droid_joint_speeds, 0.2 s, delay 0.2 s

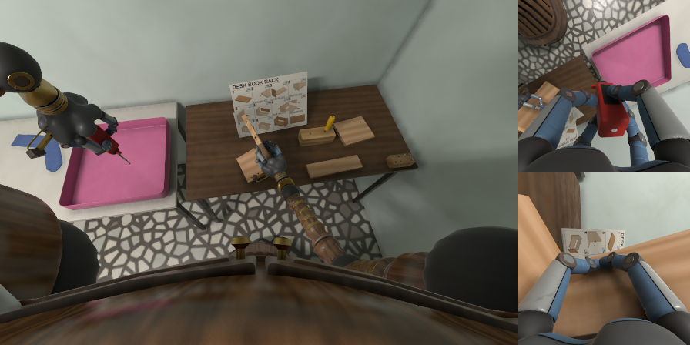R joints -63 -5 40 67 -8 27 55, 677 -2 157, 89 46 -1, 33 -63 70, 15, tips 0 -20 175, 13 -13 174, 1 15 174, -13 8 173. L joints 96 90 -94 136 79 -87 -20, 445 486 527, 9 11 -99, -49 87 5, 29, tips 0 22 177, 12 -15 171, -26 -27 176, -35 13 180. Torso joints 617. Base. Camera 96 5 1080, 42 1 -91, 2 -100 0

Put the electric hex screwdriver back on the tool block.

[-0.03, 0.03, 0.06, -0.06, -0.07, 0.04, 0.21, 1.00, 0.000, 0.000, 0.000, 0.005, 0.004, 0.005, 0.000, 0.000, 0.000, 0.000, 0.000, 0.000, 0.00, 0.00, 0.00, 0.00, 0.00, 0.00, 0.00, 0.93, 0.000, -0.006, -0.002, 0.000, 0.000, 0.005, 0.000, 0.000, 0.000, 0.000, 0.000, 0.000, 0.000, 0.000, 0.000, 0.00]
